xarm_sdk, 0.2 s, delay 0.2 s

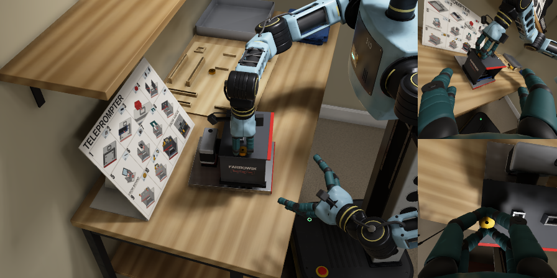R 444 117 165, 0 0 -100, -7 -100 0, 0, tips 19 -6 131, 19 3 130, -19 4 131, -19 -3 130. L 314 292 214, 48 -85 -20, -68 -51 53, 112, tips 19 66 131, 19 -66 131, -19 -66 131, -19 66 131. Base. Camera 521 958 1024, 1 -72 -69, -100 3 -5
right.set_servo_cartesian([444.0, 117.3, 165.1, 180.0, 0.0, -4.1])
right.set_gripper_position(0)
right.move_thumb(19.1, -5.9, 130.9)
right.move_index(18.6, 3.3, 130.3)
right.move_middle(-18.6, 3.9, 130.7)
right.move_ring(-18.6, -3.4, 130.4)
left.set_servo_cartesian([313.6, 292.5, 213.9, 110.4, -55.5, 12.4])
left.set_gripper_position(850)
left.move_thumb(18.6, 66.1, 130.8)
left.move_index(18.6, -66.1, 131.0)
left.move_middle(-18.6, -66.4, 131.1)
left.move_ring(-18.6, 65.6, 131.0)
base.move(0.0, 0.0, 0.0)

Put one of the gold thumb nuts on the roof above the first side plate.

right.set_servo_cartesian([444.8, 117.1, 163.7, 179.9, 0.2, 24.6])
right.set_gripper_position(132)
right.move_thumb(18.2, -16.0, 130.9)
right.move_index(18.6, 16.7, 131.1)
right.move_middle(-18.6, 15.5, 130.6)
right.move_ring(-18.6, -18.8, 130.9)
left.set_servo_cartesian([314.0, 292.4, 213.7, 110.5, -55.5, 12.3])
left.move_index(18.6, -66.3, 130.9)
left.move_ring(-18.6, 65.0, 131.1)
base.move(0.1, 0.0, 0.0)
